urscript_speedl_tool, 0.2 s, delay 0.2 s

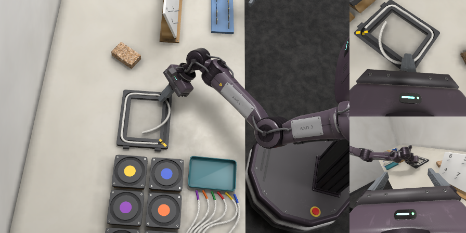R 260 1247 1085, -53 15 -83, -82 17 55, 110. L 3 1435 774, -57 75 -32, -48 0 88, 0. Camera 1467, 3 90 44, 100 -3 0

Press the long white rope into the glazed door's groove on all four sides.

speedl(in_tool([0.000, 0.000, 0.000, 0.00, 0.00, 0.00]), a=5) # right
rq_move(0) # right
speedl(in_tool([-0.030, -0.001, -0.027, 0.00, 0.00, 0.00]), a=5) # left
rq_move(255) # left
